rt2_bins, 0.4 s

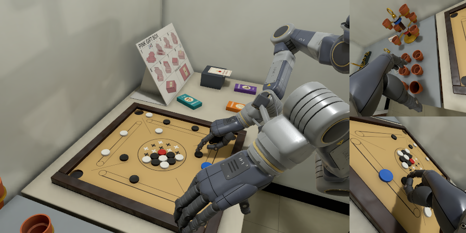R 401 -286 29, 15 -2 -99, 97 -17 15, 0, tips 33 78 95, 29 110 122, 5 41 64, -10 37 59, -22 37 54. L 541 100 227, 0 0 -100, -100 0 0, 96, tips 15 12 123, 21 -106 124, 4 -106 125, -13 -107 122, -28 -104 102. Base. Camera 670 379 614, -15 -83 -54, -99 15 5

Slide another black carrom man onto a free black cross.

0 139 121 121 128 128 128 255 128 128 128 128 128 128 128 128 128 128 128 128 128 128 128 128 128 128 128 128 128 0 128 128 128 128 128 128 128 128 128 128 128 128 128 128 128 128 128 128
